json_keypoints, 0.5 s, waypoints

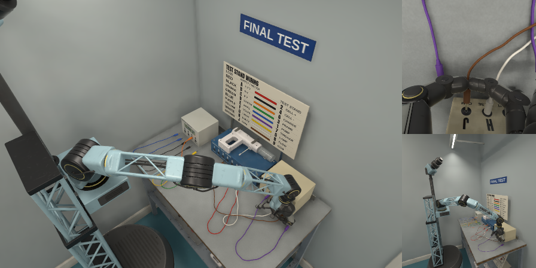R 694 -595 30, 2 0 -100, -3 100 0, 0, tips 0 -13 159, 30 116 164, 0 7 161, -30 96 176. Camera -34 -911 1326, 45 56 -69, 76 -65 -4
{"arm": {"points": [692.0, -595.3, 149.6, 694.6, -604.9, 29.5, 694.0, -585.0, 29.6], "thumb": [0.0, -12.9, 158.7], "index": [30.3, 116.1, 164.2], "middle": [0.0, 7.2, 161.0], "ring": [-30.3, 95.5, 176.1]}}

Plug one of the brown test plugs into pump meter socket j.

{"arm": {"points": [703.0, -595.5, 144.4, 704.8, -604.8, 24.4, 704.2, -584.8, 24.5], "thumb": [0.0, -7.4, 155.6], "index": [30.3, 116.8, 163.6], "middle": [0.0, -1.0, 156.0], "ring": [-30.3, 94.6, 176.0]}}
